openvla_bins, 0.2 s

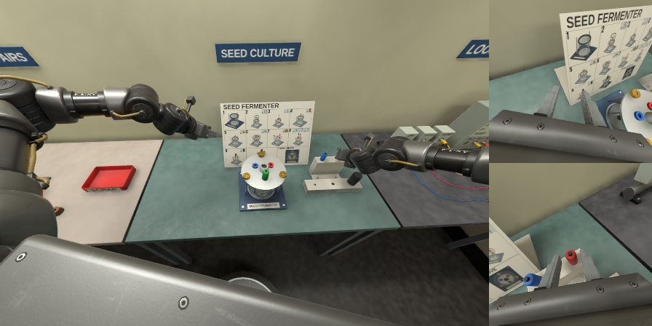R 453 -40 741, 23 -14 96, 95 23 -20, 35. L -149 -133 689, 38 0 93, 85 41 -34, 43. Base. Camera 686, 0 -65 -76

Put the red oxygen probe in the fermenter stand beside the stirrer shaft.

130 129 137 128 128 128 82 128 128 128 128 128 128 99 128 128 128
